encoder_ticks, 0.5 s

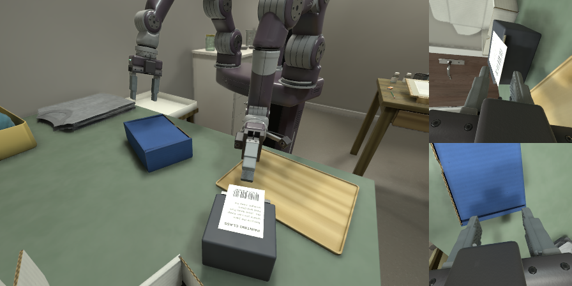R joints -11 31 4 102 6 27 -81, 525 -90 158, 26 10 -96, 97 -6 25, 60. L joints 6 15 78 86 31 -76 -90, 468 345 88, 78 59 -23, -18 -15 -97, 32. Torso joints 660. Base. Camera 760 574 379, -55 -66 -52, -78 63 2
1926,2405,2094,3205,2115,2357,1124,60,2116,2224,2937,3028,2403,1180,1027,32,660,0,0,2048

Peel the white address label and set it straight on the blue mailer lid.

1925,2407,2094,3204,2111,2357,1129,60,2133,2253,2915,2996,2397,1212,1013,32,660,0,0,2048
